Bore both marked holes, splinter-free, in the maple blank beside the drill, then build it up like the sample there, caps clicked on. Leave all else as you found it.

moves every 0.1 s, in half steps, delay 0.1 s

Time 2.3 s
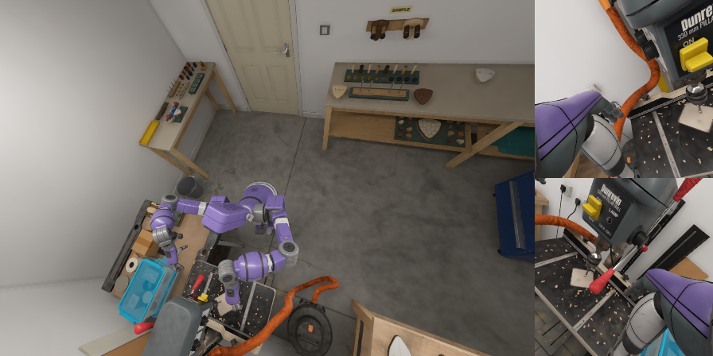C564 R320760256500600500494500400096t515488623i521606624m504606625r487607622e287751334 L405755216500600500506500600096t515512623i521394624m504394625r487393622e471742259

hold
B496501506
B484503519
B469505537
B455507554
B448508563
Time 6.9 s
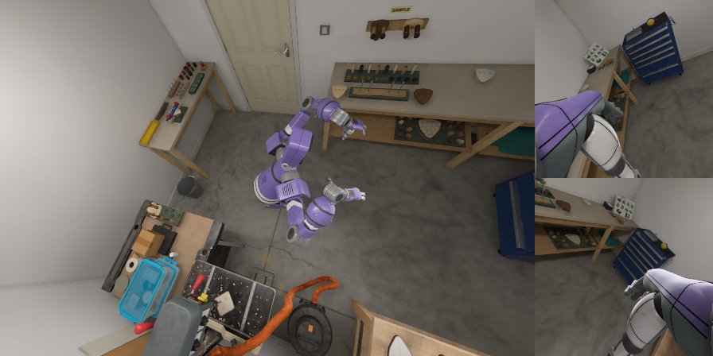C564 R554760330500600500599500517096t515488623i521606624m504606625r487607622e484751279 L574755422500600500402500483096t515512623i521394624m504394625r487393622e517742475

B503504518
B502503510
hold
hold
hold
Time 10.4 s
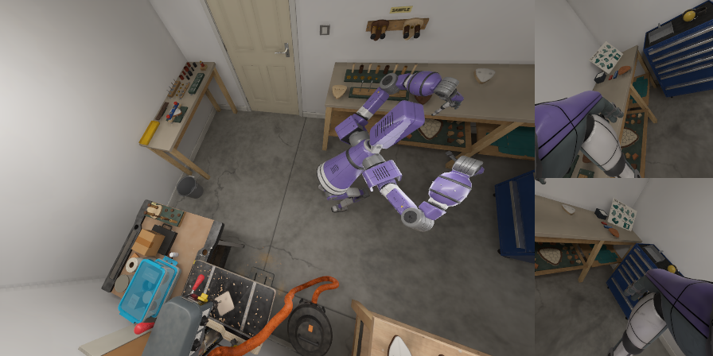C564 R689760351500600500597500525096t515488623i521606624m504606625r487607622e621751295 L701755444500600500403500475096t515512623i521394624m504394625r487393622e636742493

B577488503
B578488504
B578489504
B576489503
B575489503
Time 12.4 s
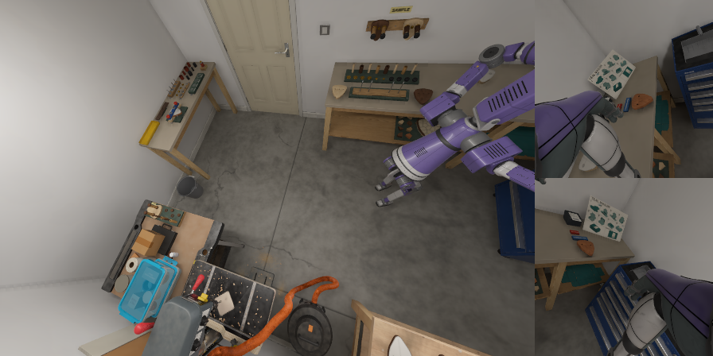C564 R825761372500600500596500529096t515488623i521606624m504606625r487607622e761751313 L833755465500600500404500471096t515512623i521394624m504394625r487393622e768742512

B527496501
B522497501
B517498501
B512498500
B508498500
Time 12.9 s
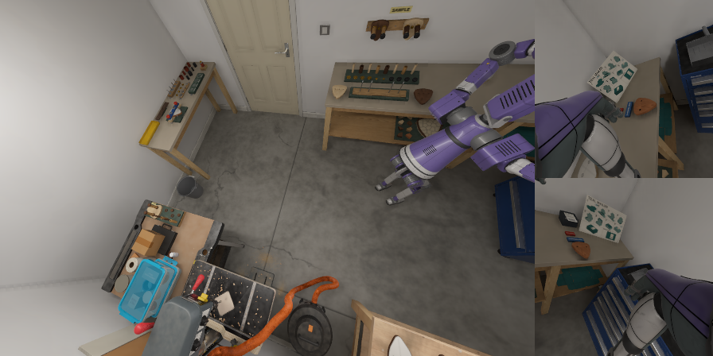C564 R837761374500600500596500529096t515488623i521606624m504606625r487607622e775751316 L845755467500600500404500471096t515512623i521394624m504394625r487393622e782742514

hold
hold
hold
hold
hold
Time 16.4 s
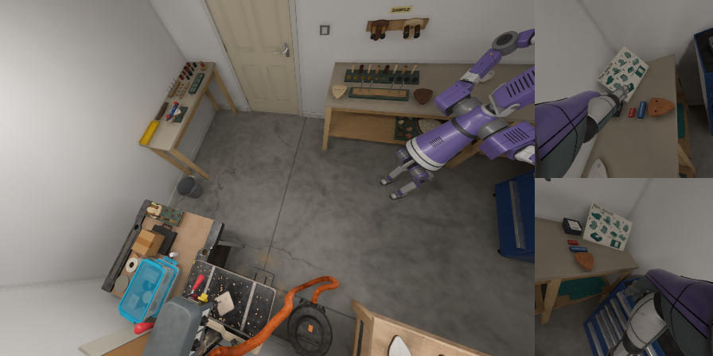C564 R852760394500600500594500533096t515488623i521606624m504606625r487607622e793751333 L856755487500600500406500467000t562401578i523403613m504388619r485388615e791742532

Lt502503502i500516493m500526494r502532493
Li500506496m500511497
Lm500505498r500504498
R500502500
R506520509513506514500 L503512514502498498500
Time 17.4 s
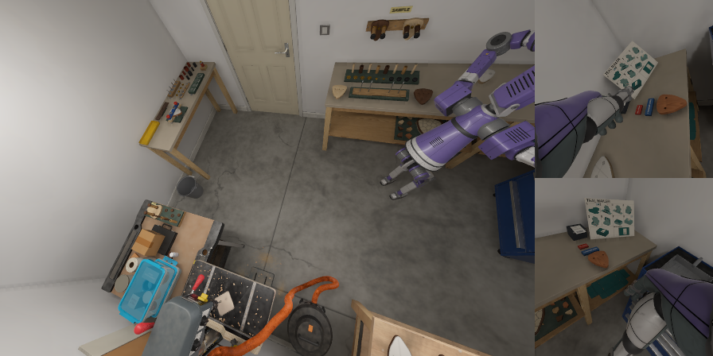C564 R854775401470589533595523522096t515488623i521606624m504606625r487607622e799759331 L858764497503600503408504461000t564404580i523419605m504416611r487421606e789747538

R508572535544528562500 L511552559505490495500
R503570534540528563500 L511552559505490495500e479528535
R501568533536526564500 L509552561505488495500
R499564533535526566500 L509552561505488495500
R499562533531528569500 L511554561505490495500
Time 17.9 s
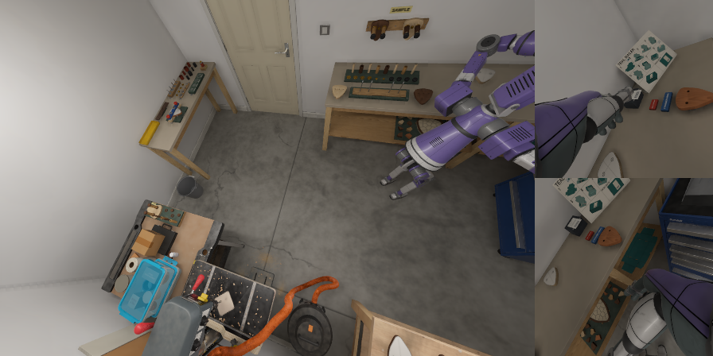C564 R854792412444543571573566518096t515488623i521606624m504606625r487607622e807778328 L860778513507599508413510452000t564404580i523419605m504416611r487421606e784755548

R499560535529526569500 L511554561505490493500
R497558531525524568500 L511552559505490493500
R494556530523522571500 L509552559505488495500
R492556530524520575500 L509554559505488495500e480526521
R492554530522518573500 L511552559505490495500
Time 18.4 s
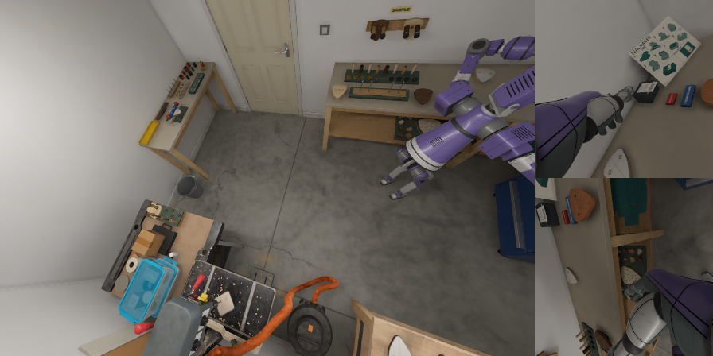C564 R854805421452487587524593527096t515488623i521606624m504606625r487607622e809798329 L863792530512598513419517444000t564404580i523419605m504416611r487421606e780764555

R490554531518516574500 L511552559505490495500
R490552531517514576500 L511552561505488495500
R488552529517514576500 L511552561507490492500
R486554530517512576500 L509552561507490492500
R482552530517508576500 L509552559505490493500
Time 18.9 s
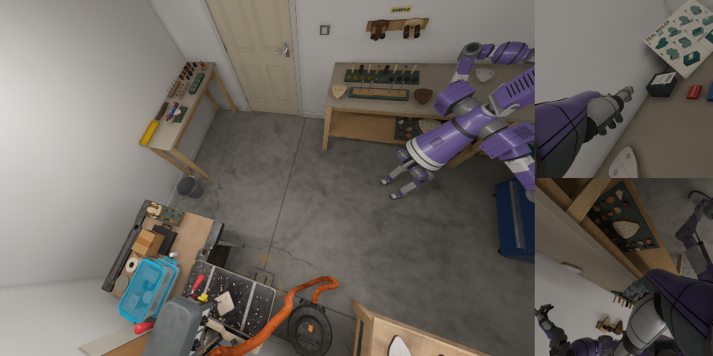C564 R852817429489450586465583544096t515488623i521606624m504606625r487607622e806812331 L867805546515597519425524438000t564404580i523419605m504416611r487421606e776772560

R482552530517504578500 L511554559505488495500e491520508
R480552531515502579500 L511554561505488495500e493518508
R478550531515500577500 L511552559505490495500
R472550533515498579500 L509556561505490495500
R473546535517496576500 L511550559505490493500
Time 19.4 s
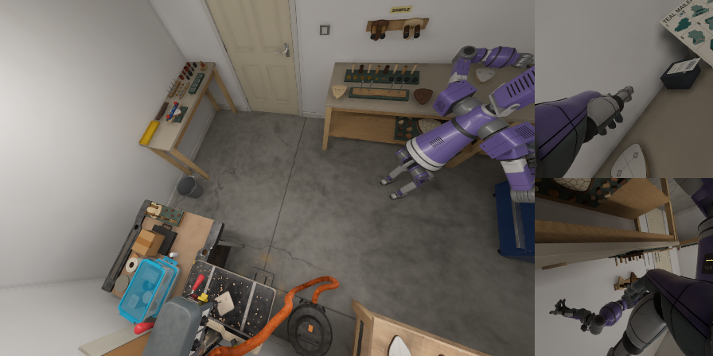C564 R848832438534446577421528555096t515488623i521606624m504606625r487607622e799830337 L870821563518595525433531432000t564404580i523419605m504416611r487421606e774780562

R469546535519494578500 L511552561505488493500
R467542536518494576500e472542522 L511552559507488492500
R465540536518490576500 L511554559507490494500
R463538537520488575500 L511552559505490495500
R461536539522486575500 L511552561505490493500
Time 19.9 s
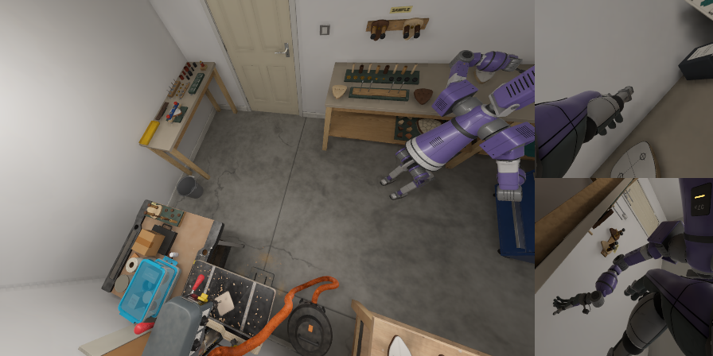C564 R841844447561467572422459547096t515488623i521606624m504606625r487607622e791842344 L873835579520593531442537427000t564404580i523419605m504416611r487421606e775787562

R459530539524486573500 L511552559505490493500e515520493
R458526542526484574500 L509554559505488495500
R456524542528484574500 L511552561507488494500
R458520542530484571500 L510552557505490495500
R456516542531482569500 L510550555505490493500
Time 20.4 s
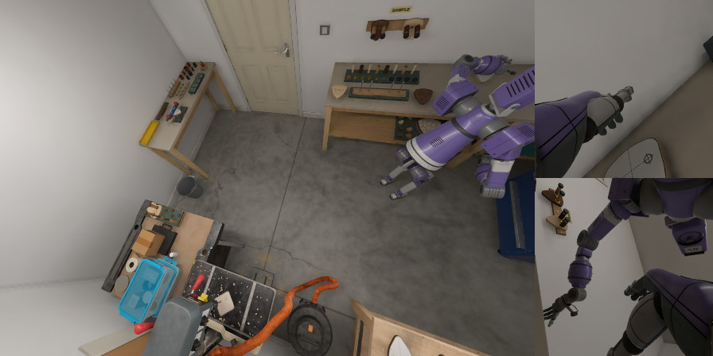C564 R831851457564489576457413525096t515488623i521606624m504606625r487607622e783850351 L876847594521590537451543424000t564404580i523419605m504416611r487421606e779793560

R458512542530482565500 L509546551505490493500
R465510536526484556500 L508540545505492495500
R478506521518490535500 L506524529
R490502508 L503512512
hold
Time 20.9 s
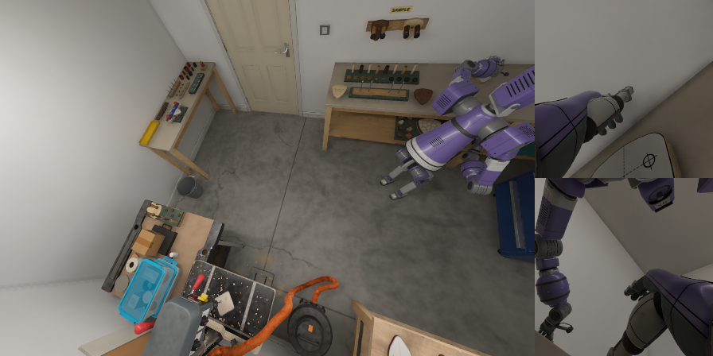C564 R822854466556500583500400500096t515488623i521606624m504606625r487607622e773856360 L878856605522589541457546422000t564404580i523419605m504416611r487421606e785801556

hold
L500524502
L502548502500498500500
L502558498
L501546494e512520487
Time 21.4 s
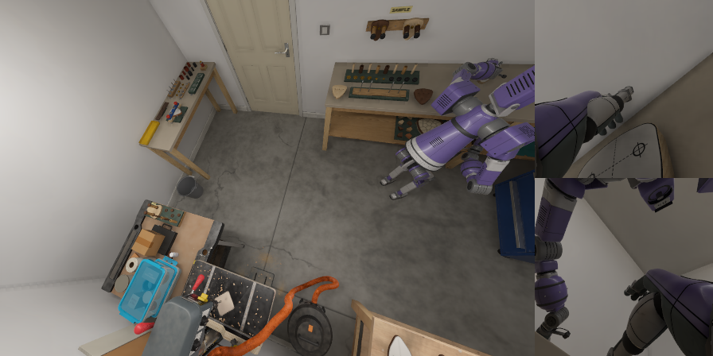C564 R822854466557500583500400500096t515488623i521606624m504606625r487607622e773856360 L878863605522589541458546422000t564404580i523419605m504416611r487421606e787804554

L493526487e500506500
R500500500 L489510476e488496509
L479500461500502500500
L472500447500504500500
L465500434500504500500r500501499
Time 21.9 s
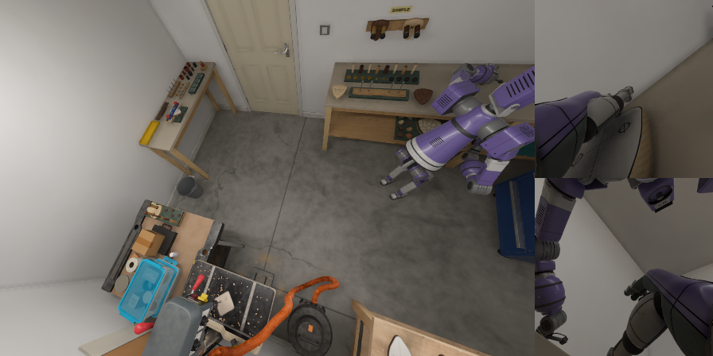C564 R822854466556500583500400500096t515488623i521606624m504606625r487607622e773856360 L875868598523588541457547423000t564404580i523419605m504416611r487421606e785805555

L462500428500504500500
L461500423500506500500
L461500423e474492514
L461502425498504502500i500501500e482492510
L461502423498506502500e483496508
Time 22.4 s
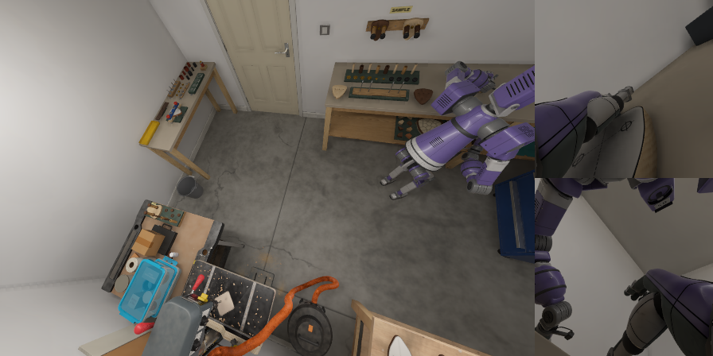C564 R822854466556500583500400500096t515488623i521606624m504606625r487607622e773856360 L865868579525588540455547425000t564404580i523419605m504416611r487421605e776804560

L461500423500506500500e489502504
L461500425500504500500e491502504
L461502425500504502500e496506501
L460502421500506502500e500510498
L460502421500506500500i500500499e503510497
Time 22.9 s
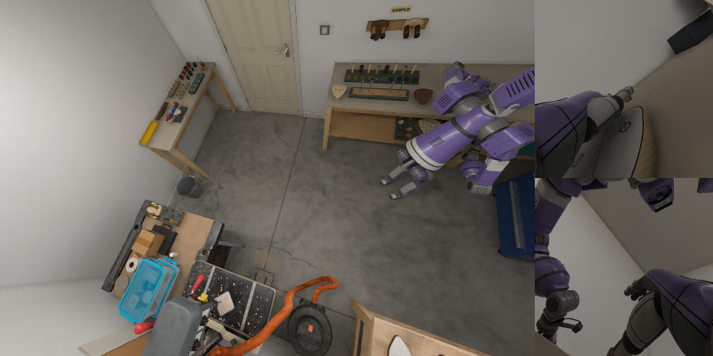C564 R822854466557500583500400500096t515488623i521606624m504606625r487607622e773856360 L854868559526588539451547427000t564404580i523420605m504416611r487421605e773804561

L459500423498504500500e507512494
L461500423498504500500r500501501e510514492
L461500423500506500500e516516488
L461502423500506502500e521520485
L461502423500504502500i500500501e526524480
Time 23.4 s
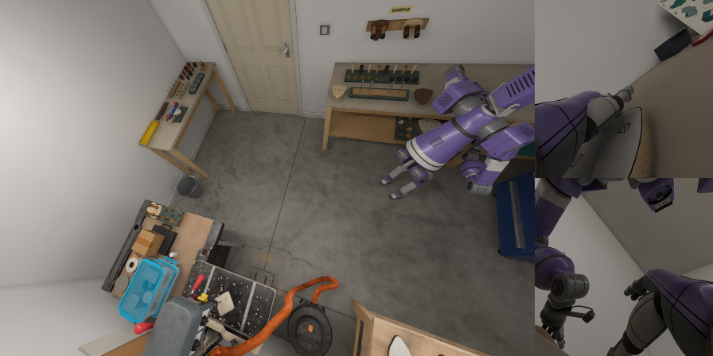C564 R822854466556500583500400500096t515488623i521606624m504606625r487607622e773856360 L842868536529588537447547430000t564404580i523419604m504416611r487422607e776809559

L463500424500504500500r500500499e528526478
L464502426500506500500e537516474
L472504435498504500500e580460462
L479502449498502502500e620402439
L484500473e604402434
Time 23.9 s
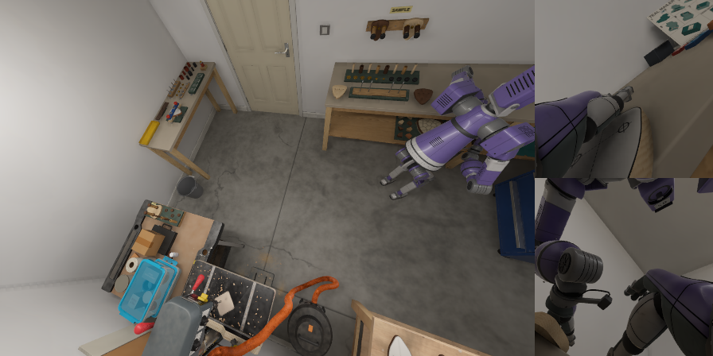C564 R822854466557500582500400500096t515488623i521606624m504606625r487607622e773856360 L835868520531588535444547431000t564404580i523419605m504415611r487421606e787809553

L486500483r501501500e570434444
L490500490500498502500e536470466
Lm501501500
Lm501501500
L500500500500500500500
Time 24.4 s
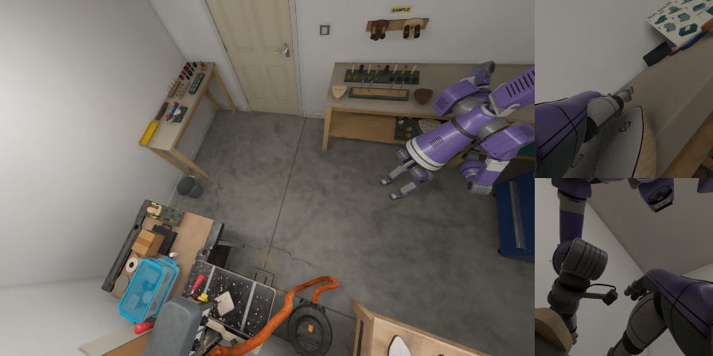C564 R822854466557500582500400500096t515488623i521606624m504606625r487607622e773856360 L832868516530588536444547432000t564404580i523419605m505416611r487422606e803794542

Lm500501500r499500500
L500498502
L504476507500494500500e498480502
L507452513498488500500e497454505
L505438522495494507500e478430523
L498436529489504515500e449416546
L491434535484512520500m500499500
